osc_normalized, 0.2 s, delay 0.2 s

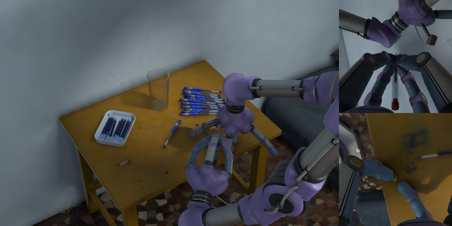R 504 -179 2, 1 0 -100, 21 -98 0, 19, tips 0 -19 162, 146 0 158, 0 20 163, -145 0 158. L 480 -6 198, 27 -92 30, 11 -28 -95, 4, tips 0 11 178, 11 0 179, 0 -12 178, -13 0 178. Camera -64 1067 1420, 41 -61 -68, -85 -53 -3

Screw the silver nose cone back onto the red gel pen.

[0.000, 0.000, 0.000, 0.000, 0.000, 0.000, 0.81, 0.000, 0.000, 0.000, 0.000, 0.000, 0.000, 0.000, 0.000, 0.000, 0.000, 0.000, 0.000, 0.000, 0.000, 0.000, 0.000, 0.000, 0.000, 1.00, 0.000, 0.000, 0.000, 0.000, 0.000, 0.000, 0.000, 0.000, 0.000, 0.000, 0.000, 0.000]
